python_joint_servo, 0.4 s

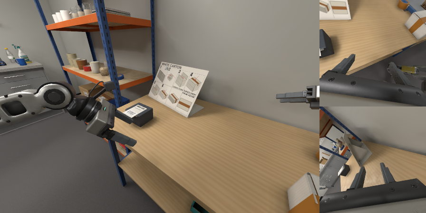R joints 81 67 -68 40 136 -69 -39, 580 -538 199, 75 50 -43, 28 -83 -49, 43. L joints 86 60 -78 119 105 -55 -18, 422 96 161, 20 -67 -71, -96 -28 0, 98. Torso joints 343. Base. Camera 130 0 421, 87 -1 -50, -1 -100 0
right.servo_j([1.412, 1.171, -1.179, 0.698, 2.375, -1.196, -0.673])
right.gripper.move(0.043)
left.servo_j([1.497, 1.043, -1.366, 2.073, 1.824, -0.960, -0.314])
left.gripper.move(0.098)
torso.move(0.343)
base.move(0.000, 0.000, 0.000)

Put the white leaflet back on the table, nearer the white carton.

right.servo_j([1.412, 1.173, -1.178, 0.698, 2.374, -1.196, -0.673])
left.servo_j([1.497, 1.042, -1.367, 2.073, 1.824, -0.961, -0.313])
base.move(0.006, 0.000, 0.204)
